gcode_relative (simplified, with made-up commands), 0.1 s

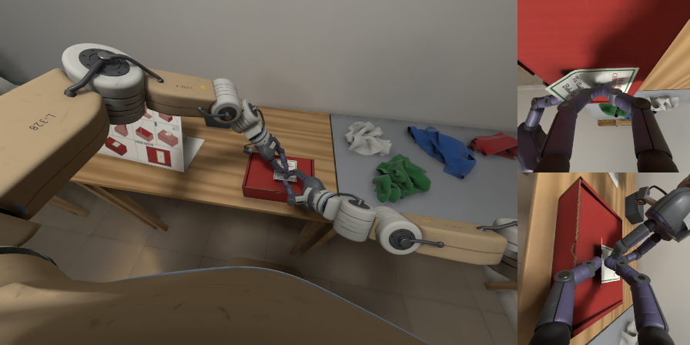R 397 -24 906, 64 57 -52, 63 0 78, 1, tips 0 -10 147, 0 8 146. L 460 -18 891, 1 -58 -81, 100 1 1, 0, tips 0 4 144, 0 -7 145. Base. Head 10 55. Camera 91 12 1372, 56 10 -82, 17 -99 0

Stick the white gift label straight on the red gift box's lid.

T1 G91 G1 X-5.1 Y-0.2 Z-0.2 A0.0 B0.0 C0.0 S15.2
T1 M100 (thumb) 0.0 -3.4 -0.5
T1 M100 (index) 0.0 1.7 -0.1
